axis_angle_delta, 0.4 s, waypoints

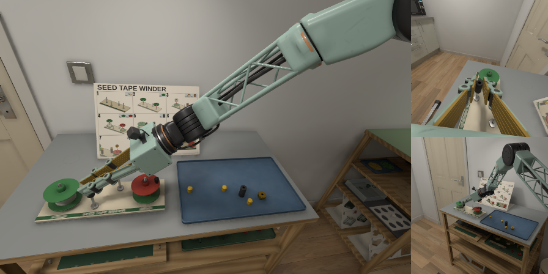R 1119 -436 111, 84 10 -53, 12 -99 0, 19. Base. Camera 908 -19 560, -20 -80 -56, -98 17 10

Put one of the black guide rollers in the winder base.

position: 0.0 0.0 -0.8; rotation: -0.25 0.29 -0.92 0.8; gripper: 0.1
base: 0.0 0.0 0.0
